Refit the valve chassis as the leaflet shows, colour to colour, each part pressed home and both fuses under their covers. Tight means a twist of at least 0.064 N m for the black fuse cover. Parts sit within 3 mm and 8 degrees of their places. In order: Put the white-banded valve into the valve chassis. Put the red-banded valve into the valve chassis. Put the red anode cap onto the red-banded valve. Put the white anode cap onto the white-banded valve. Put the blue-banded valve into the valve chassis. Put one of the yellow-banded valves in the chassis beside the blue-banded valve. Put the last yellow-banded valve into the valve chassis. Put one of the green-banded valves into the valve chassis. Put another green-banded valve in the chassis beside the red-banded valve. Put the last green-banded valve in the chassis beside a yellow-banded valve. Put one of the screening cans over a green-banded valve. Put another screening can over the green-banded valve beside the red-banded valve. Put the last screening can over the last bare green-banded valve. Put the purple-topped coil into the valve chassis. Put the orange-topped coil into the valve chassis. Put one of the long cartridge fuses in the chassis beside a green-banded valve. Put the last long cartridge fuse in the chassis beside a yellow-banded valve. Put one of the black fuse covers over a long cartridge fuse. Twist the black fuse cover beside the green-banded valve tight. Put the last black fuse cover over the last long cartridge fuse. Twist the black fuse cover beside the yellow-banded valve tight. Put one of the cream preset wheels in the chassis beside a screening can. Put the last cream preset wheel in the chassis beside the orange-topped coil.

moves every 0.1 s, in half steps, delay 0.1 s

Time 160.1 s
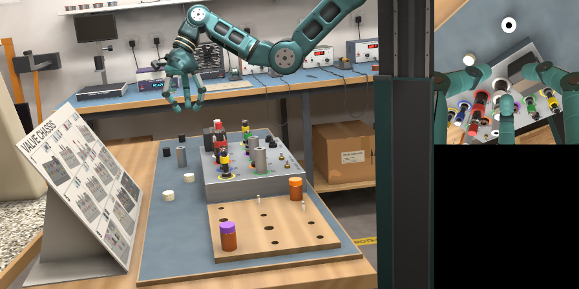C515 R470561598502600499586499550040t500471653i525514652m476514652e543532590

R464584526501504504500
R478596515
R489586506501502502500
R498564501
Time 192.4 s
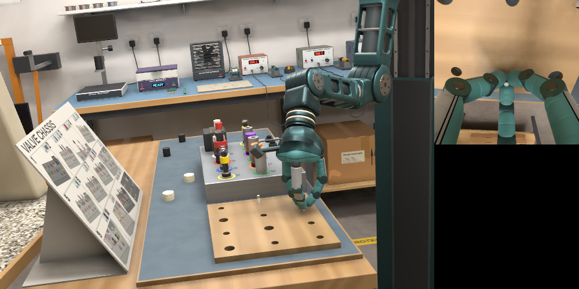C515 R536598497500600500536500593003t500490653i508505653m491505653e588551560

R498446507i491495495m509495495
R498432517502502499500t500506497
R497432538502506499500
R496442559500506500500
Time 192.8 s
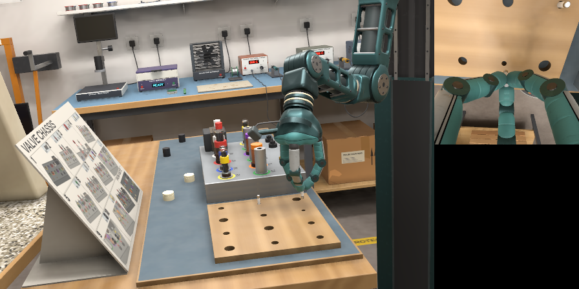C515 R536587498500600500537500593002t500491651i507504652m491505652e587550559

R494456579500506500500
R493468593502508499500
R493480600502510499500
R492488602502508499500
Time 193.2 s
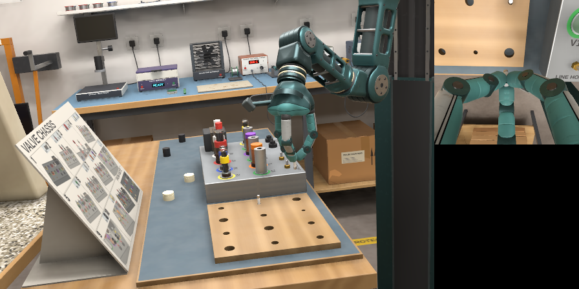C515 R535577512500600499541501591002t500491652i507504652m491505652e589552564

R492496602502508499500
R492500604502510499500
R492500604503510500500
R492500604503508500500
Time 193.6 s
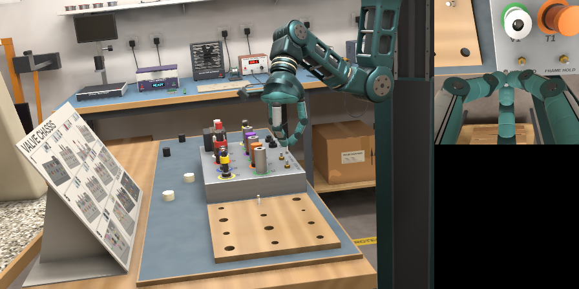C515 R533574534500600499547501588002t500491652i507504652m491505652e594553571

R493502603502508499500
R492502602502510499500
R490502603503510500500
R490502603503508500500
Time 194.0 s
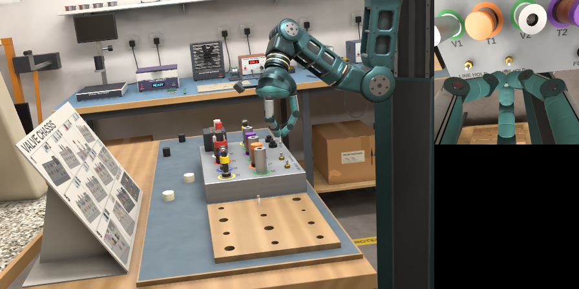C515 R531575560500600499554501584002t500491652i507504652m491505652e596553574

R491502600502506499500
R493504593502506499500
R495504576
R496508552503504500500
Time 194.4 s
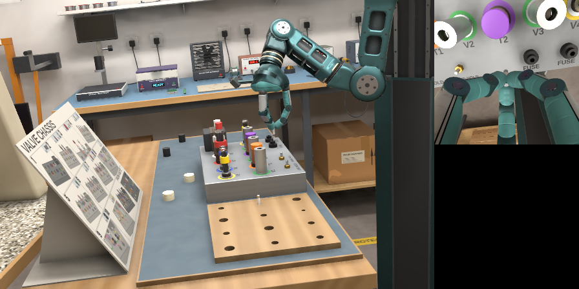C515 R530575581500600499559501581002t500491652i507504652m491505652e593553578

R497516528
R499522508
R500516500500500500500
hold
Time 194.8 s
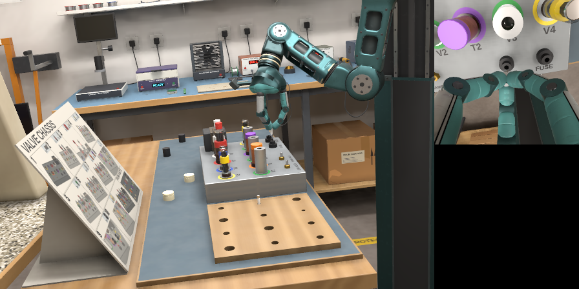C515 R529578589500600500560500580002t500491652i507504652m491505652e592553579

R500500500
hold
hold
R501506502
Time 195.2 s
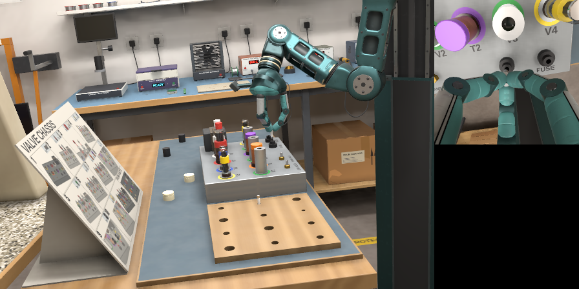C515 R529579589500600500560500580002t500491652i507504652m491505652e593553579

R501510502
R501514502
R501514502m508494495
hold
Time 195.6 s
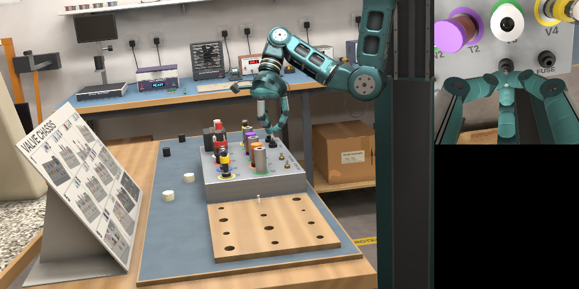C515 R529580589500600500560500580002t500491652i507504652m491505652e593553579

R500502500m508494495
Rm508494495
Rm508494495
Rm508494495
R500506500t500505498m508494495
R500514500m508494495
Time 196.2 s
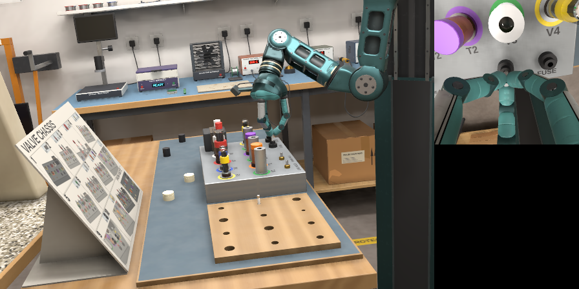C515 R529582589500600500560500580002t500491652i507504652m491505652e594553579

R500516500i492495495m508494495
R500514500t500506497m508494495
R500508500m508494495
Rm508494495
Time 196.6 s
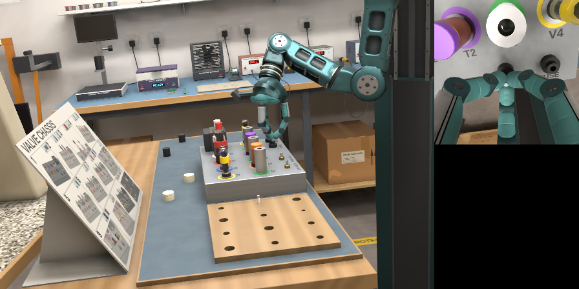C515 R529585589500600500560500580002t500491652i507504652m491505652e595553578

Rm508494495
Rm508493495
Rt500504498i494496496m506495496
Rt500501499i498499499m502498499
Rt500499500i501500500m499500500
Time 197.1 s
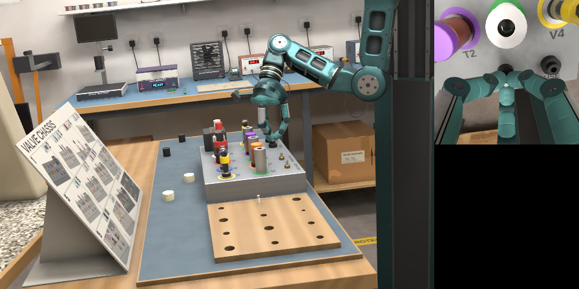C515 R529585589500600500560500580002t500491652i507504652m491505652e595553578

Rt500499500i501501500m499501500
Rt500498500i501501500m498501500
Rt500498500i502501500m498501500
Rt500496500i503502500m497502500
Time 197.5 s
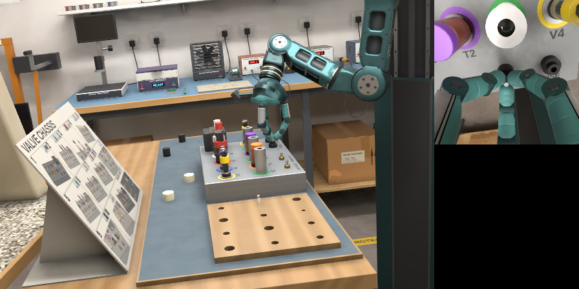C515 R529585589500600500560500580006t500489652i509505652m490506652e595553578

Ri504502500
Rt500497500i504502500
hold
R500498500t500497500i503502500m498501500
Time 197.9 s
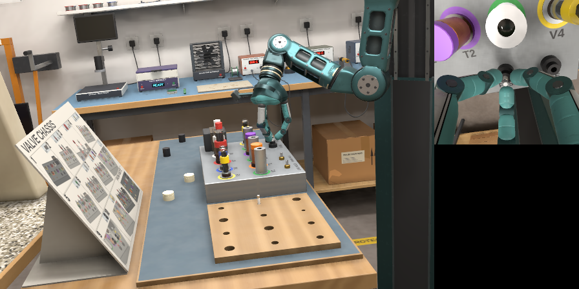C515 R529585589500600500560500580012t500485652i512507652m487507652e595553578

R500482500m498501500
R500462497
R496446485500504500500
R492438468500506500500
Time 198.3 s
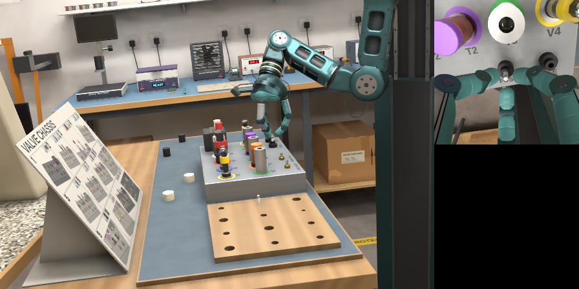C515 R529581589500600500560500580018t500482652i515509652m485508652e594553579

R489450442500502500500
R484468420500498500500
R480486405
R478496399500498500500
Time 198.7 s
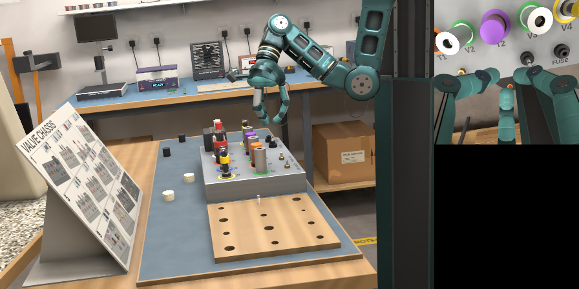C515 R527571577500600500561500579019t500482652i516509652m485509652e589552578

R480500398
R480500398
R478500399497502500500
R479500401
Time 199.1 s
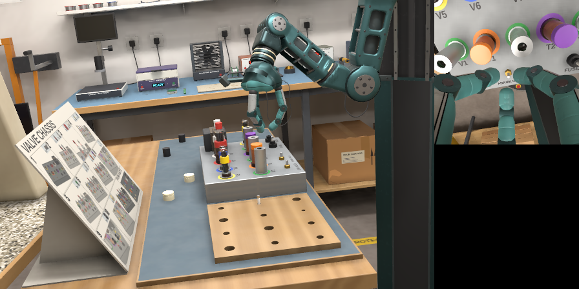C515 R523570558500600501561499579019t500482652i516509652m485509652e586552573

R480500398
R480500398
R479504401498502501500
R480510405
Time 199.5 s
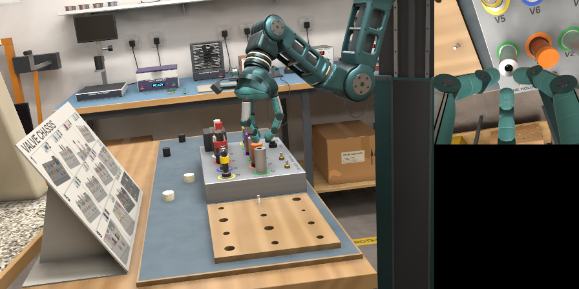C515 R518570533501600501561499579019t500482652i516509652m485509652e579550565

R483530419
R487552436
R490572456
R494580474498502501500
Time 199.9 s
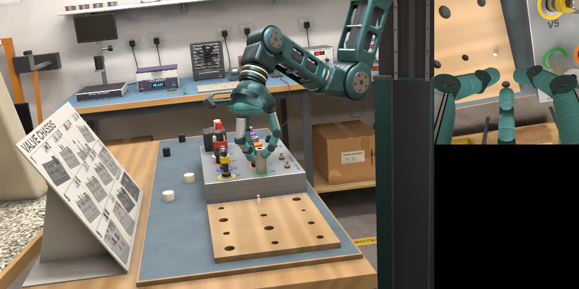C515 R514575516501600501562499578019t500482652i516509652m485509652e576547558

R498568491
R500548500
R500526503
hold
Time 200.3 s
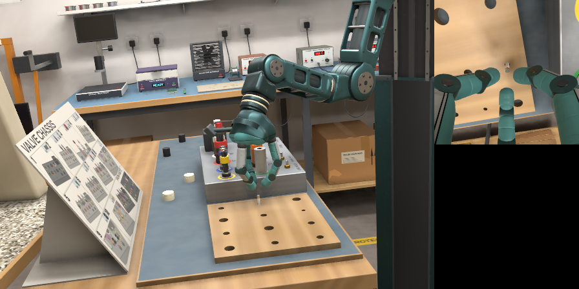C515 R513591511501600500563500578019t500482652i516509652m485509652e578548559

hold
hold
R500514500
R500526500t500502500i498499500m502499500
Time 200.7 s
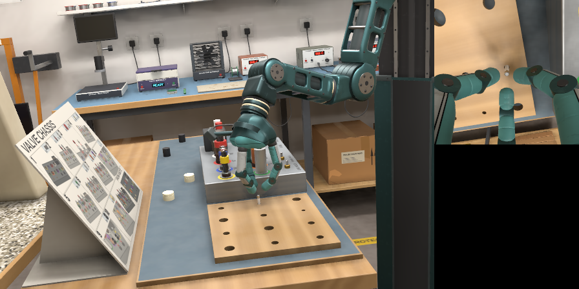C515 R513592511500600500563500578019t500482652i516509652m485509652e579548559

R503528500t500504500i496498500m504498500
R501522502t500504500
R500512500t500504500i496498500m504498500
Rt500504500i496498500m504498500
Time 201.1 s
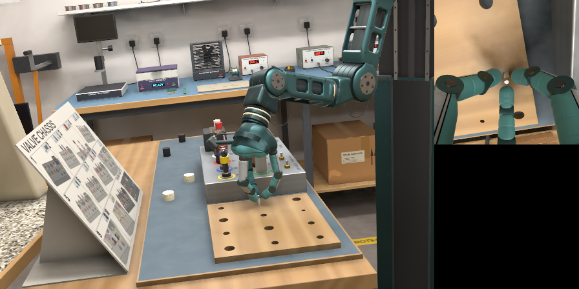C515 R513597511500600500563500578012t500485652i513507652m488507652e580549560

Rt500504500i496498500m504498500
Rt500504500i496497500m504498500
Rt500504500i495497500m504497500
Rt500502499i497498498m503498498
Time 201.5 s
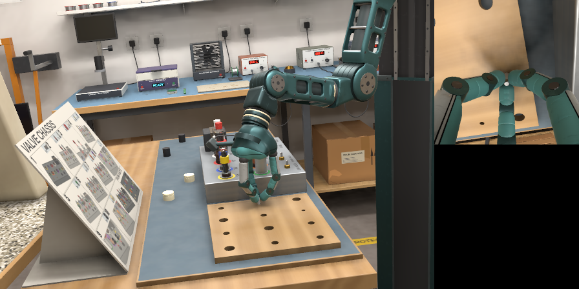C515 R513598511500600500563500578004t500489652i509505653m491505653e580549560

R501498502t500504497i493496495m507496495
R500484500t500507496i490494493m510494493
R500466500501500502500t500507496i491495494m509495494
R500440500
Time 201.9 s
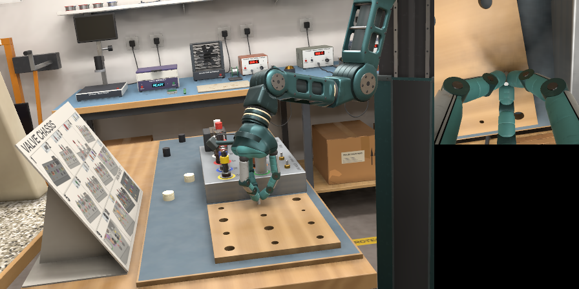C515 R514597511500600500563500578002t500490652i508505652m492504652e580549560

R501420504m508495495
R503406513500502500500
R503404523
R506416539500502497500
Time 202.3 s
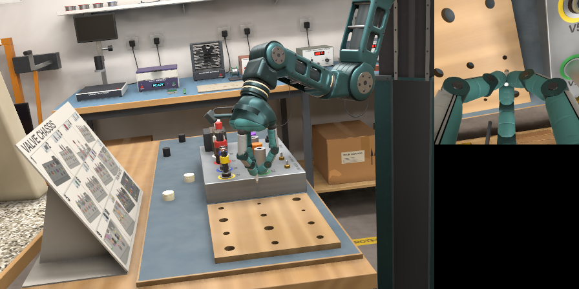C515 R514580512499600500563501578002t500490652i508505652m493504652e577548558

R508432555
R511458574502502499500
R513482587502502499500
R517496597
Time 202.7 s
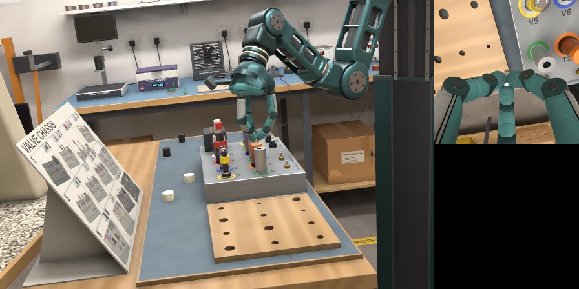C515 R515565524499600500564501577002t500490652i508505652m493504652e575547561

R515498601502502499500
R514500604
R516502603502502499500
R516502603502502499500
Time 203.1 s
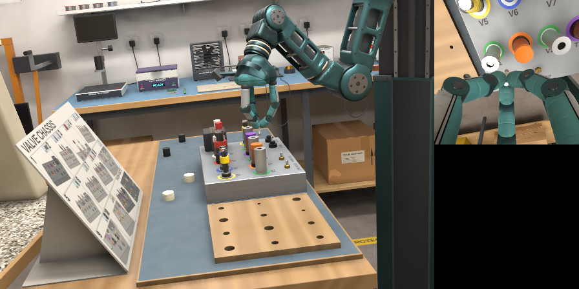C515 R519564546499600500565501576002t500490652i508505652m493504652e580550569

R515500601502504499500
R516500600502508499500
R515500598500514500500
R515500596500522500500
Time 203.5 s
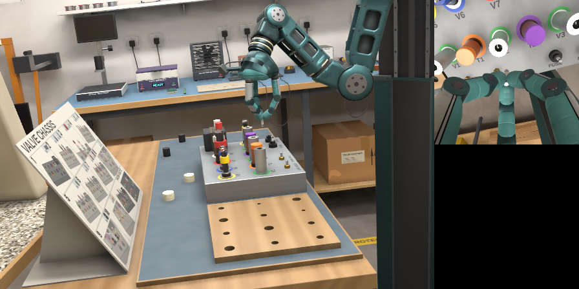C515 R522565568499600500568500573002t500490652i508505652m493504652e584551576

R514500591502530499500
R514504594502526499500
R514508591502516499500
R512518575502502499500
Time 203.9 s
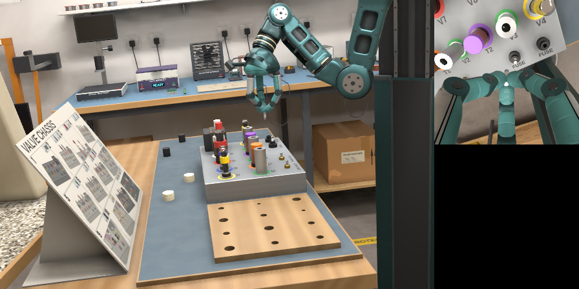C515 R526565589499600499580501560002t500490652i508505652m493504652e586551581

R507528556503488500500
R504538537503476500500
R505544522502472499500i493495495m507494495
R503546510502480499500i493495495m507494495
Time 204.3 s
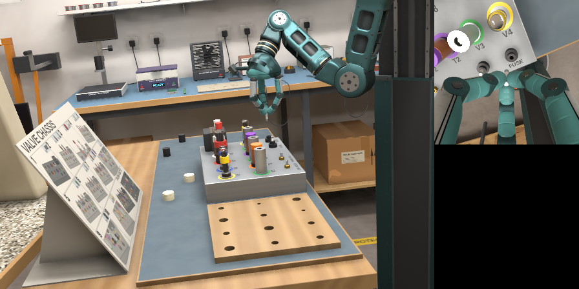C515 R528571602499600500576501565002t500490652i508505652m493504652e587551585

R500540503500490500500i493494496m507494496
R500524500500496500500i492494496m507494496
Ri492494496m507494496
Ri492494495m508494495
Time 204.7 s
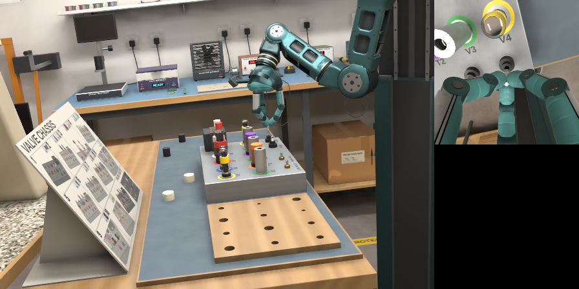C515 R528579604500600500569500573002t500490652i508505652m492504652e589552584

Ri492494495m508494495
R500500500i492494495m508494495
R500506500i492494495m508494495
R503512500i493494495m508494495
